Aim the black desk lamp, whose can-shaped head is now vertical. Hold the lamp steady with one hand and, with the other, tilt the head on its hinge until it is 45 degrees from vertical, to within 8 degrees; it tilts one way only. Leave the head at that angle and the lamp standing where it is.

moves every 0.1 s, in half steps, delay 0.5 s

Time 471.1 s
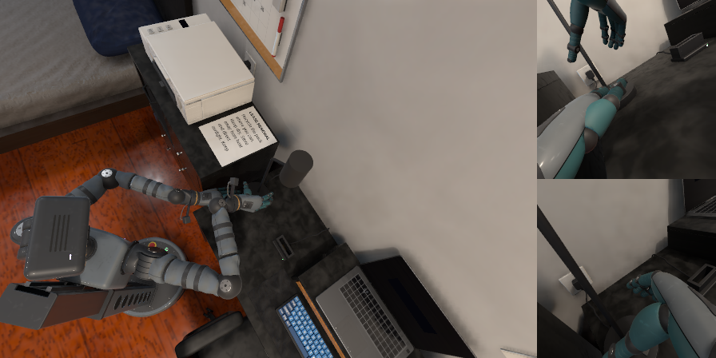C565 R530735338528561574593502463096t515488623i521606624m504606625r487607622l473601604e502707245 L495773328546588492414543473029t556396574i526359600m505346602r482355597l460377585e386739341

R512434463533492491500e482550455
R512432463532492493500e484552463
R512432463532490493500e484548468
R515430462533490491500e488544477
R514428464535492492500e495544485
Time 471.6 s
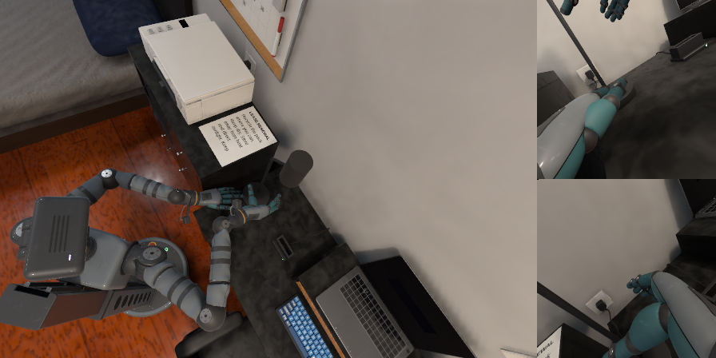C565 R534718329524534591596506472096t515488623i521606624m504606625r487607622l473601604e491704226 L495774327546588491414543473029t556396574i526359600m505346602r482355597l460377585e386739341

R514426464535492492500e499534495
R514422464533492491500e501524498
R516418465533492491500
R515414470532490493500
R514418476529492494500
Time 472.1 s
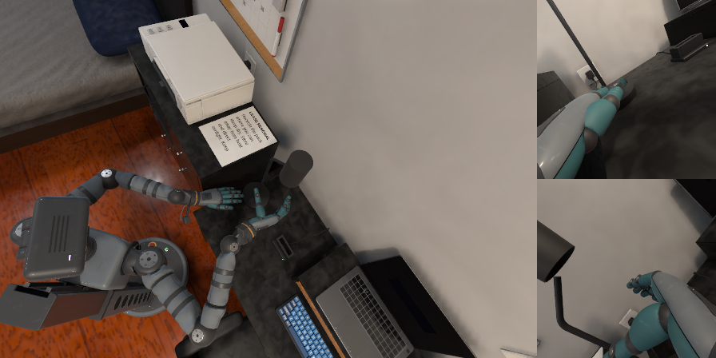C565 R538698319516503599598506483096t515488623i521606624m504606625r487607622l473601604e486717216 L495773327546588492414543473029t556396574i526359600m505346602r482355597l460377585e386739341

R511424481525494493500
R509438489519496495500
R506454494513498498500
R502472497507498500500
Li500500499
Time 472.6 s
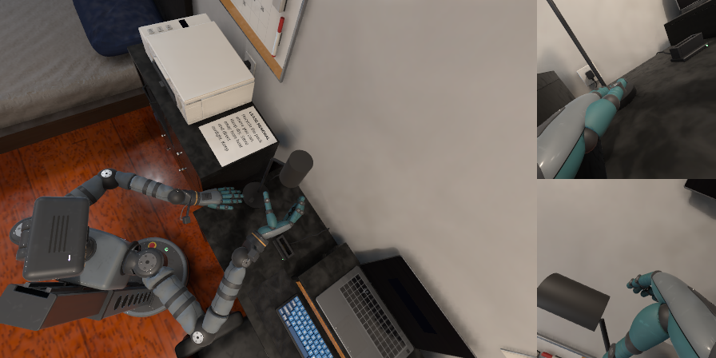C565 R543675310507471595600503494096t515488623i521606624m504606625r487607622l473601604e486722216 L495773327546588492414543473029t556396574i526359600m505346602r482355597l460377585e386739341

hold
hold
Li501496495
hold
R497498501
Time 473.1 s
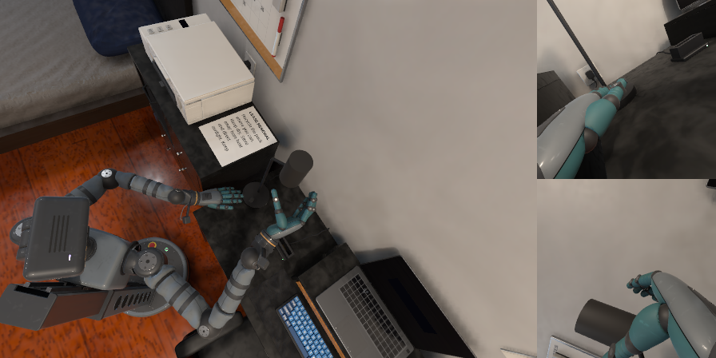C565 R545660307502456590600500498096t515488623i521606624m504606625r487607622l473601604e491721220 L495773328546588492414543473029t556396574i526359600m505346602r482355597l460377585e386739341

R499498502
hold
hold
hold
R496490519t500504501i500491501m500495500r500495500l499496502 L503510499
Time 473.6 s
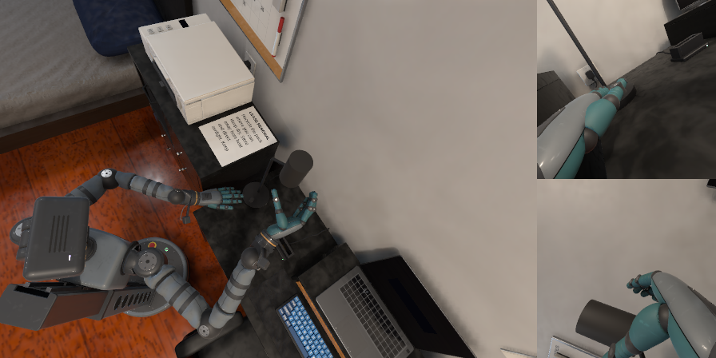C565 R545660307502456590600500498096t515488623i521606624m504606625r487607622l473601604e491721220 L495773328546588492414543473028t556396574i526360601m505346602r482355597l460377585e386739341

R498480540500502500500i500490501 L508522502500498500500
R499474553i500493501m500495500r500496500 L511528504500496500500
R498470555t500506500m500495500r500496500 L510530503501496498500
R497474549t500503500i500499500m500499500r500495500 L503530502e507536483
R498478540t500509502i500495501m500498501 L501524498e504532486
R497480529t500502500i500501500m500497500r500499500 L499518497
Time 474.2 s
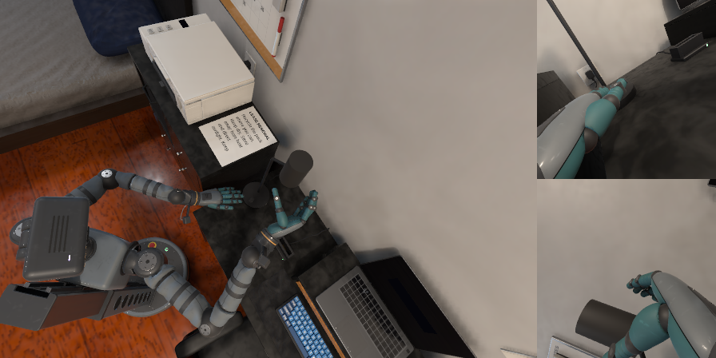C565 R546659309502456590600500498096t515489623i521603625m504605625r488606622l473600605e492721223 L496774328546588492414543473029t556396574i526359601m505346602r482355597l460377585e386739341

R498486520i500501500m500497500r500499500 L498512499
R496492511l500503499
Lm499502502
Rl499503499 L497502498
Lm499503504
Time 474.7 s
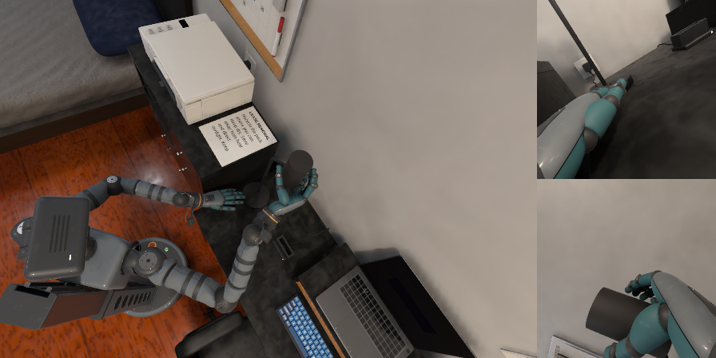C565 R546652323502456590600500497086t515496625i521595625m504599625r488598622l473595607e502721239 L498783329547588493415543471029t556396574i527359601m505346602r482355597l460377585e388747337

Rt500504500i500498500m500497500r500498500l500501499 Lm498504505
Rt500506500i500496500m500495500r500496500 Lm498505506
Rt500506500i500496500m500495500r500496500
Rt500506500i500496500m500495500r500496500l499501499 Lm499505506
Rt500505500i500496500m500495500r500496500 Lm499506507
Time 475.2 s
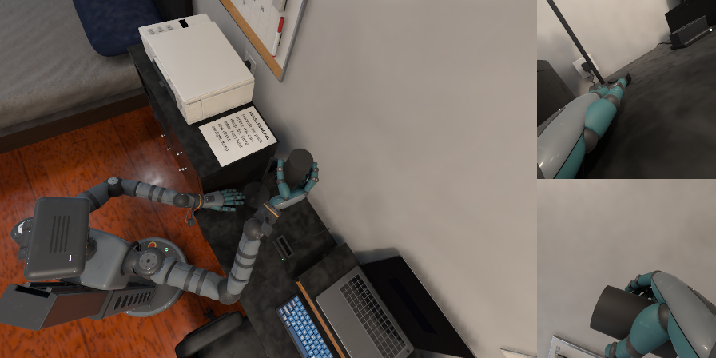C565 R546651326503456590600500497084t515497624i521596626m504597625r488597622l472599605e503721243 L498784329547588493415544471030t556396574i527359601m505344598r482355597l460377585e388748337

Rt500501500i500496500m500495500r500496500
Ri500496500m500495500r500495500 Lm499507507
R496498500i500495500m500495500r500495500 Lm499507507
Ri500495500m500495500r500495500 Lm499507508
Ri500495500m500495500r500495500
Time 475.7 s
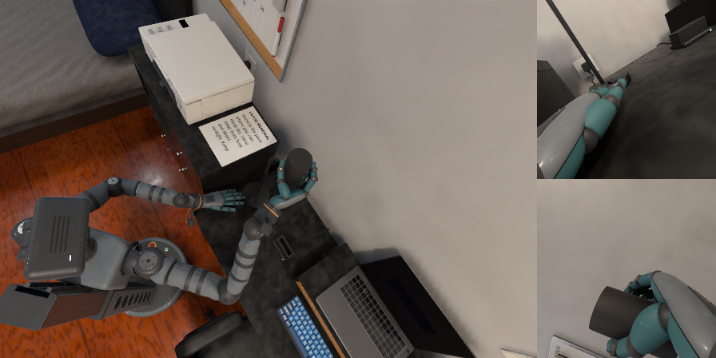C565 R546651326503456590600500497072t515504624i521591626m504590625r488592622l473597606e503721243 L498784329548588493415544471030t556396574i527359601m505344599r482355597l460377585e388748337

Ri500495500m499500500r500495500 Lm499507508
Rt500508501i500497500m500499500r500494500l499499501 Lm499508508
Rt501524499i500491499m500495499l499498501 Lm499508509
Rt502538495i499483498m500490498r500495499 Lm499508509
Rt502541492i499480497m500488497r500494499
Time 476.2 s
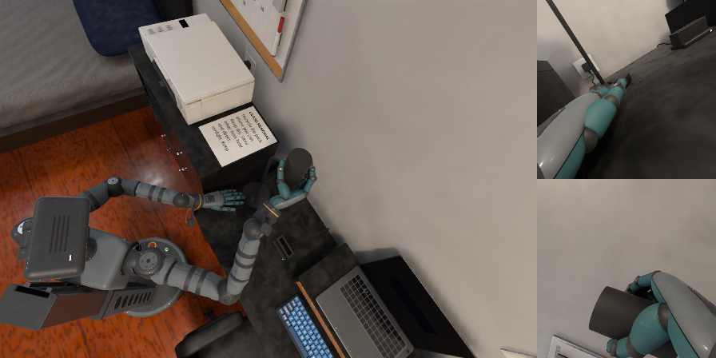C565 R546651326503456590600500497065t515503624i521584625m504583625r488584622l473596606e503721243 L498784329548588493415544471029t556396574i527359601m505345600r482355597l460377585e388748337

R499496502494502506500i499478496m500487497
R503492506487502511500t503540492 Lm498508508
R507492511481500517500
R509494512476500521500l501499500
R508496514473500523500 Lm499509508
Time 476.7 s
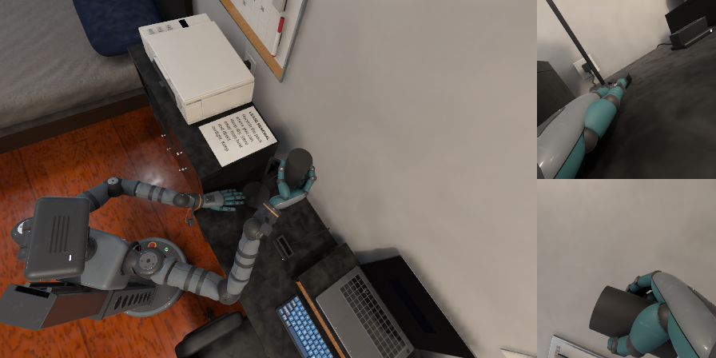C565 R546651326503456590600500497061t515507625i521582625m504582625r488580622l473595607e503721243 L498784329548587493415544471029t556396574i527359600m504346601r482355597l460377585e388748337

R509496517473500523500
R508498518473500523500l500492503 Lm499509509
R506500517473500523500 Lm499508508
R506502517471500522500
R508504518473500523500t503541491i500479497r500494499l500498501 Lm499508509
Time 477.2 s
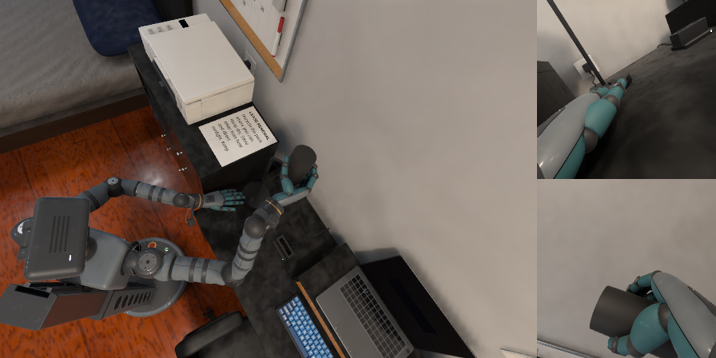C565 R548650328507470595599510496060t515507625i520582625m503582625r487580622l472595607e506722256 L498784329548587493415545471029t556396574i527359600m504346601r482355597l460377585e388748337

R508504518473502523500
R507506516474502522500
R505506512479502520500m501490498l501500500 Lm499509510
R502506508487504515500 Lm500509509
R500504504492504509500
